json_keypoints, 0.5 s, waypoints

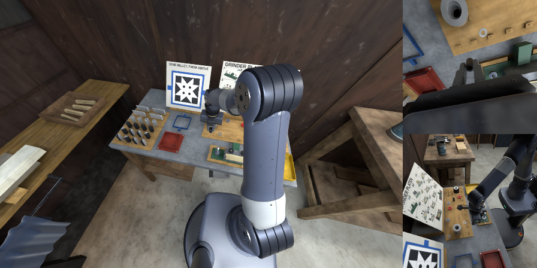R 482 222 106, 0 0 -100, -1 -100 0, 18. Base. Camera 13 171 703, 57 13 -81, 22 -97 0
{"arm": {"points": [481.5, 222.9, 225.9, 481.9, 241.4, 105.8, 481.7, 203.5, 106.0]}, "base": [0.0, 0.0, 0.000]}

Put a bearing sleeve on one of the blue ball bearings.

{"arm": {"points": [381.4, 163.0, 271.5, 381.1, 178.3, 151.4, 380.9, 146.3, 151.6]}, "base": [0.1, 0.0, 0.000]}
